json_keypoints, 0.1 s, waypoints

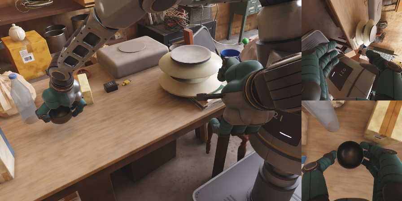R 758 -677 85, 10 -51 -85, -98 -18 -1, 95, tips 0 -69 232, 37 42 235, 0 54 234, -37 45 235. L 357 -91 319, -38 -67 -64, -31 -56 77, 109, tips 0 70 232, 37 -67 234, 0 -68 234, -37 -68 234. Camera 847 292 749, -41 -70 -58, -84 54 -5
{"right": {"points": [746.3, -615.2, 187.0, 814.7, -666.8, 85.1, 701.4, -687.1, 84.4], "thumb": [0.0, -69.3, 231.9], "index": [36.8, 41.9, 234.7], "middle": [0.0, 54.0, 234.4], "ring": [-36.8, 45.5, 234.5]}, "left": {"points": [403.1, -11.2, 395.9, 337.0, -127.3, 369.2, 377.4, -55.6, 269.7], "thumb": [0.0, 69.7, 231.6], "index": [36.8, -67.5, 234.4], "middle": [0.0, -67.7, 234.5], "ring": [-36.8, -67.5, 234.4]}}

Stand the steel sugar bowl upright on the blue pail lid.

{"right": {"points": [719.4, -608.1, 243.7, 780.4, -661.2, 141.7, 681.4, -678.8, 141.3], "thumb": [0.0, -60.1, 231.8], "index": [36.9, 36.7, 233.6], "middle": [0.0, 51.3, 234.1], "ring": [-36.9, 38.9, 233.4]}, "left": {"points": [402.7, -11.7, 396.7, 336.8, -128.0, 369.2, 377.7, -55.1, 269.7], "thumb": [0.0, 70.3, 231.6]}}
